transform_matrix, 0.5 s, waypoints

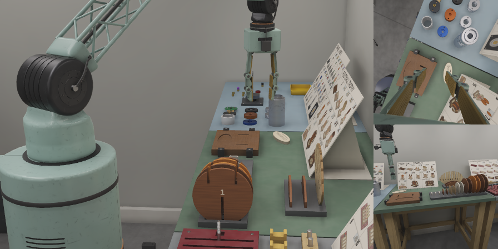R 808 -498 159, -1 2 -100, 28 -96 -2, 68. Base. Camera -1321 -517 700, 95 13 -29, 13 -99 -3
matrix: 0.961 0.276 -0.005 0.808 0.276 -0.961 0.017 -0.498 -0.001 -0.018 -1.000 0.159; gripper: 0.068
base: 0.000 0.000 0.000

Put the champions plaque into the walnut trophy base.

matrix: 0.952 0.307 0.001 0.800 0.307 -0.952 0.002 -0.576 0.002 -0.002 -1.000 0.096
base: 0.001 0.000 0.000
